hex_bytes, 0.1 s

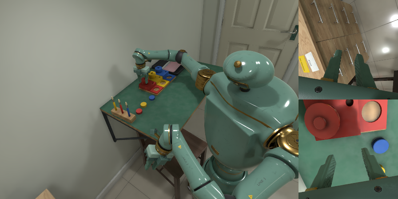R -127 715 1058, -1 100 0, 85 1 -53, 49. L -77 713 383, -49 86 -13, 83 50 22, 25. Base. Camera 1782, -8 65 76, 99 12 0

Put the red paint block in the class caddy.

71486E8168008008008E1800800800800800800C4B800800800
